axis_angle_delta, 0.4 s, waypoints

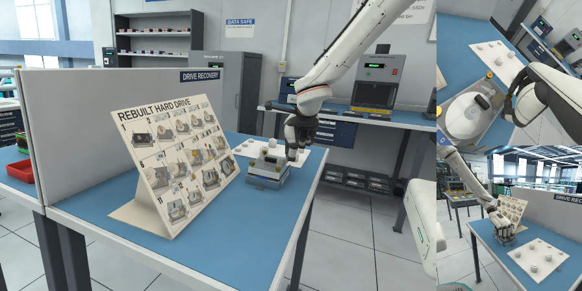R 510 -221 54, 1 -4 -100, 30 -95 4, 7, tips 25 46 154, 25 87 156, 9 61 105, -14 57 94, -30 55 85. Base. Camera 341 657 369, 43 -85 -31, -88 -47 4

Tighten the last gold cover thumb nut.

position: 0.0 0.0 0.0; gripper: 0.0; thumb: 0.1 1.2 -0.4; index: 0.2 -1.2 -0.4; middle: 0.0 0.1 -0.3; ring: 0.0 0.1 -0.3; little: 0.0 0.1 -0.3
